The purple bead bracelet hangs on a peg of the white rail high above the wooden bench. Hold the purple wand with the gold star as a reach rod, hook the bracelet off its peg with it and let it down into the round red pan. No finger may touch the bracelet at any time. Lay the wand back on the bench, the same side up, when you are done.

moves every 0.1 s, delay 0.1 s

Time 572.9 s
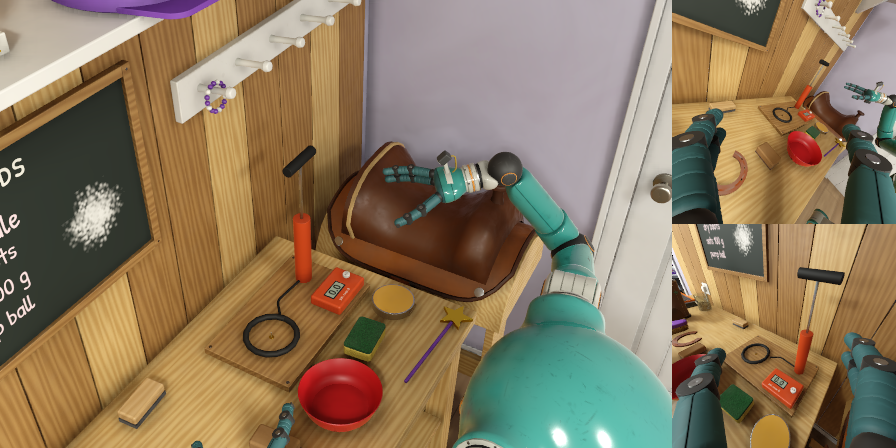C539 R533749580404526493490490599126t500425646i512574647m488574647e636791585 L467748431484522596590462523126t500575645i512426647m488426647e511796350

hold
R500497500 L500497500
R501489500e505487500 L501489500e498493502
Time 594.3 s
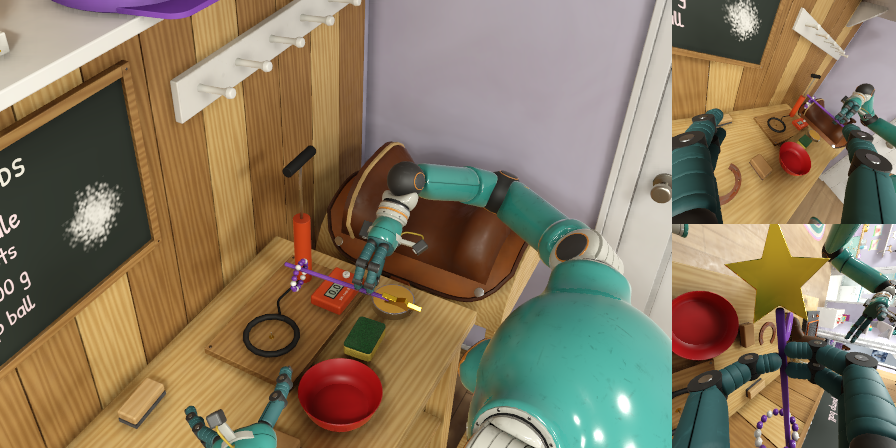C539 R515751506467556425486418445003t500489629i512509630m488509630e591751588 L467727431484522596590462523126t500575645i512426647m488426647e512775351

R529543489509490497500
R528543490509489497500
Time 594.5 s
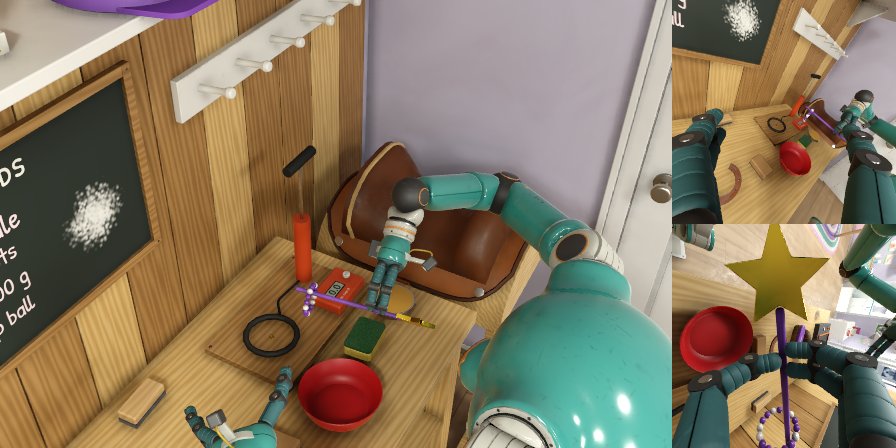C539 R522761503474563427488423438003t500489629i512509630m488509630e592752588 L467727431484522596590462523126t500575645i512426647m488426647e512775351

R526542492508489498500
R523539495506490498500
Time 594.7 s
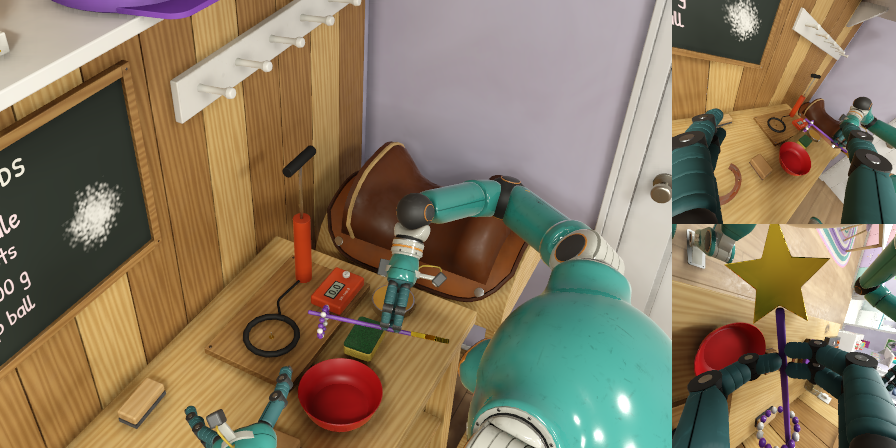C539 R528771501481568429492427432003t500489629i512509630m488509630e593755588 L467727431484522596590462523126t500575645i512426647m488426647e512775351

R519536497504492498500
R514530498503494499500
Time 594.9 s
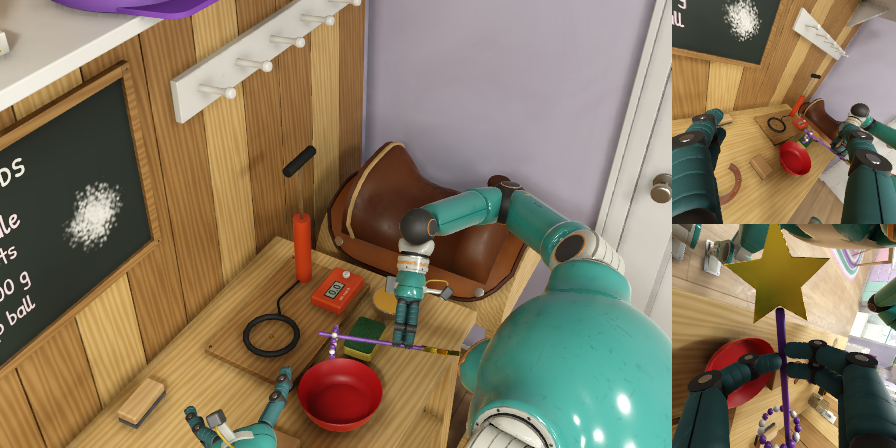C539 R534780499487571431497430428003t500489629i512509630m488509630e595758587 L467727431484522596590462523126t500575645i512426647m488426647e512775351

R509525499502496499500
R505519499501498499500
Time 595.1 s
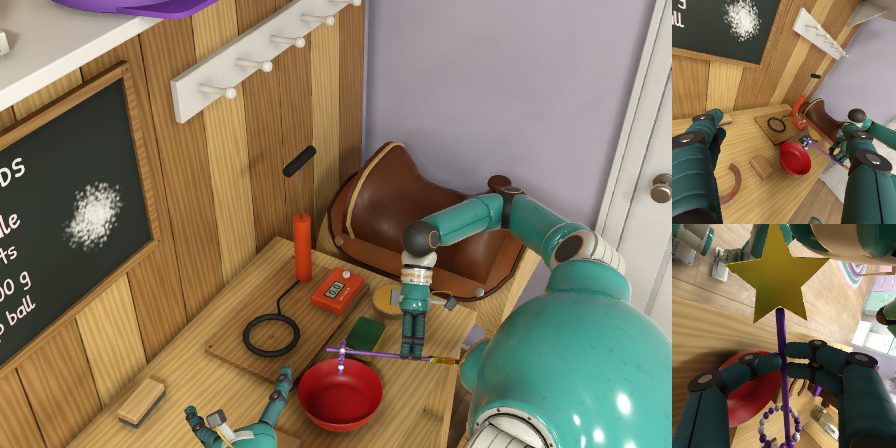C539 R537787499491573432500432427003t500489629i512509630m488509630e597761587 L467727431484522596590462523126t500575645i512426647m488426647e512775351

R502514500
R501507500
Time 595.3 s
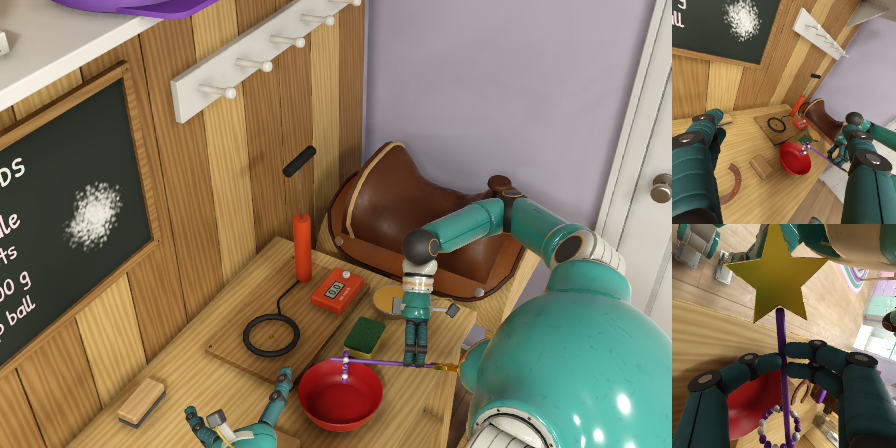C539 R538791499493574433500432426003t500489629i512509630m488509630e598763586 L467727431484522596590462523126t500575645i512426647m488426647e512775351

R500502500
hold
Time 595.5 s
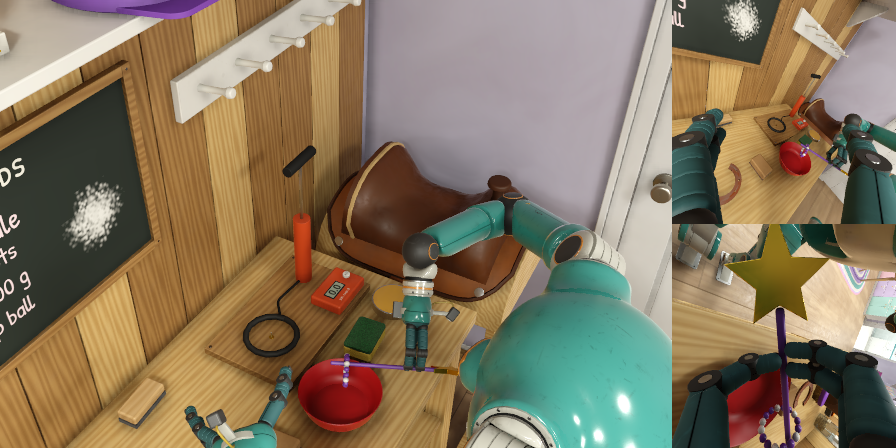C539 R539793499493574433500432426003t500489629i512509630m488509630e598764586 L467727431484522596590462523126t500575645i512426647m488426647e512775351

hold
R501509500500499497500
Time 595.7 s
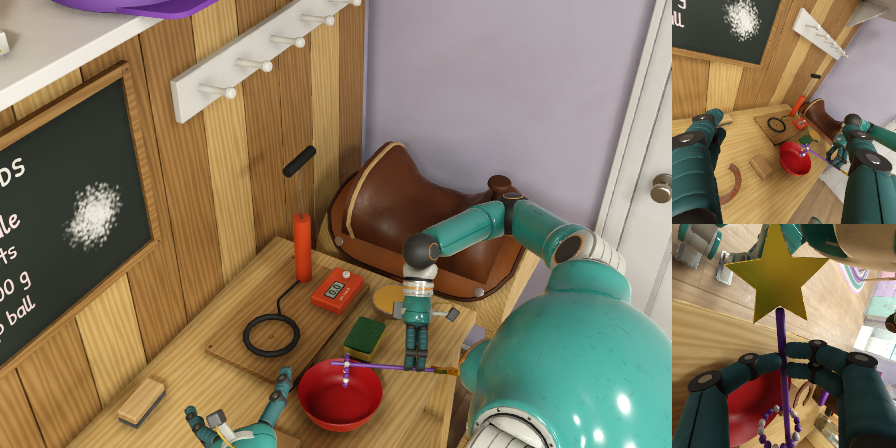C539 R539793498493574433500432426003t500489629i512509630m488509630e598764586 L467727431484522596590462523126t500575645i512426647m488426647e512775351

R503519500500499494500
R503522499500500491500
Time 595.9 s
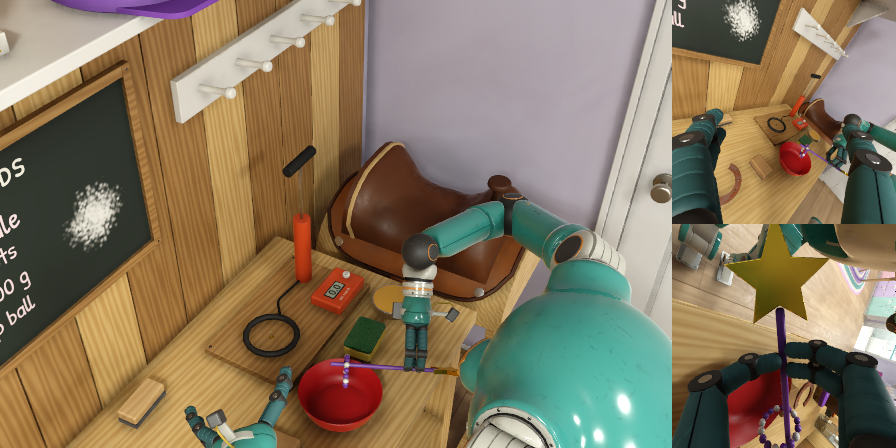C539 R539795498495574433499433426003t500489629i512509630m488509630e598765586 L467727431484522596590462523126t500575645i512426647m488426647e512775351

R501519500500501489500
R499513500499500487500
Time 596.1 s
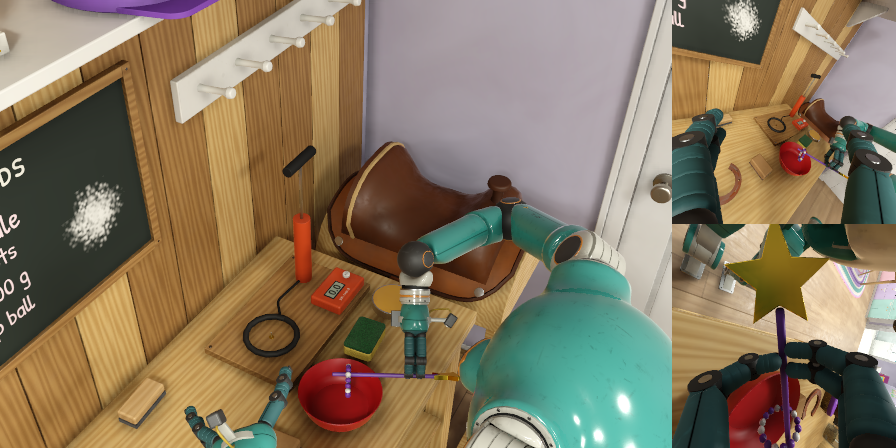C539 R540799498500574433495433426003t500489629i512509630m488509630e597767585 L467727431484522596590462523126t500575645i512426647m488426647e512775351

R496506500499500487500
R490499500500500488500
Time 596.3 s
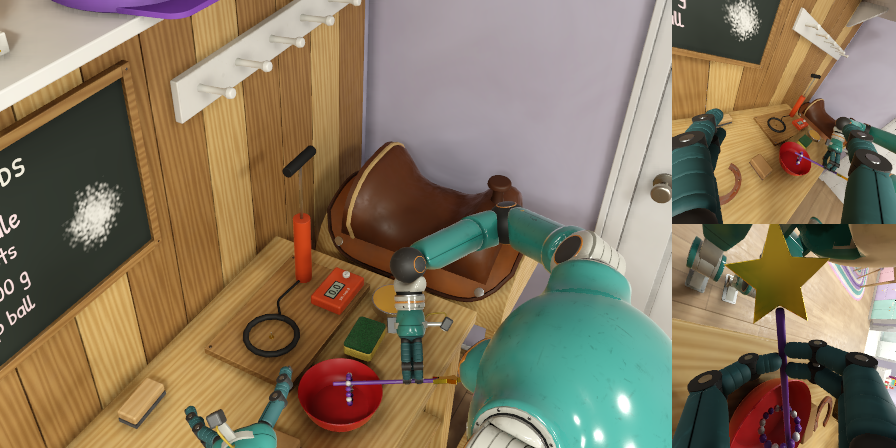C539 R540803498507573432488433427003t500489629i512509630m488509630e595768583 L467727431484522596590462523126t500575645i512426647m488426647e512775351

R486495500500500488500
R484494500500500487500
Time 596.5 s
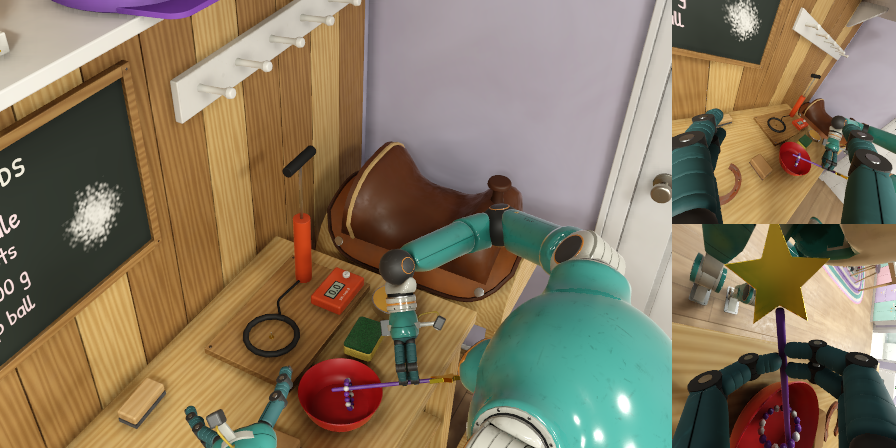C539 R538803498513572432482434427003t500489629i512509630m488509630e591769582 L467727431484522596590462523126t500575645i512426647m488426647e512775351

R485495500500500488500
R490494500500500490500
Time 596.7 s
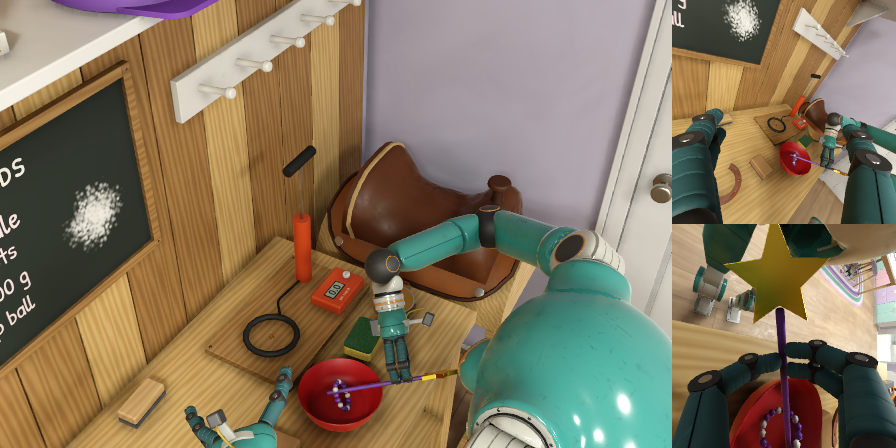C539 R535801498521570432476436427003t500489629i512509630m488509630e585768580 L467727431484522596590462523126t500575645i512426647m488426647e512775351

R498492500499500491500
R511489500
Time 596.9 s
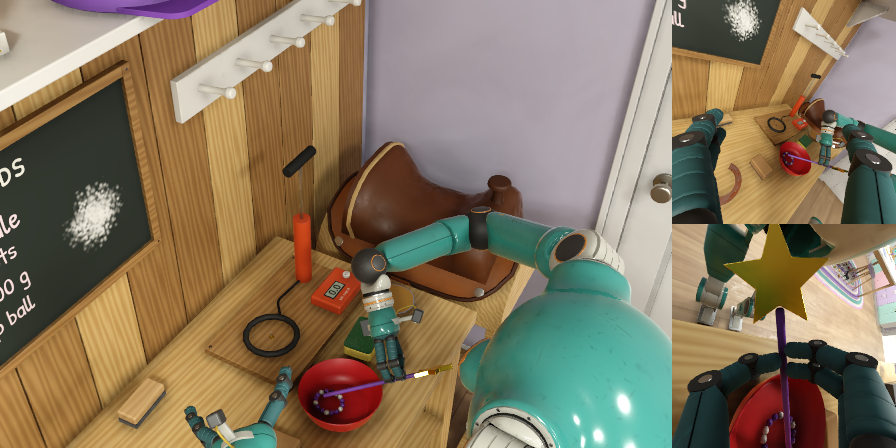C539 R532800498526568431471438427003t500489629i512509630m488509630e580768578 L467727431484522596590462523126t500575645i512426647m488426647e512775351

R522485499500500500500e513491511
R527482499501500504500e519488515
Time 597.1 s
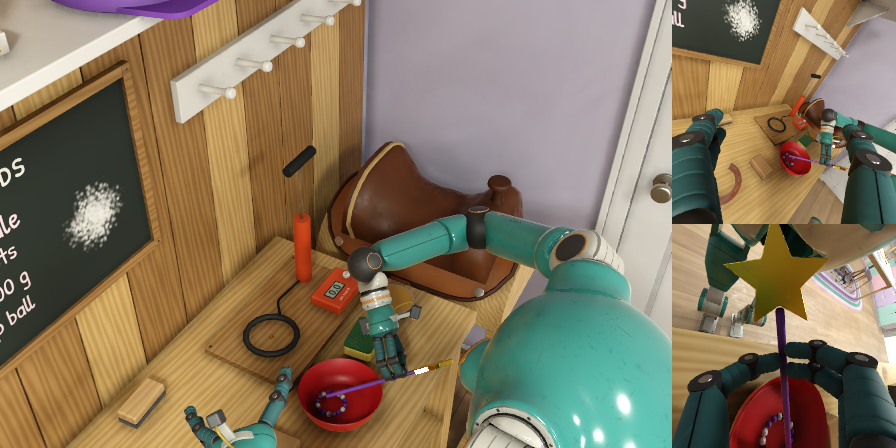C539 R534798498529566431468439428003t500489629i512509630m488509630e580767578 L467727431484522596590462523126t500575645i512426647m488426647e512775351

R526480499500500507500e521488514
R521482500500500508500
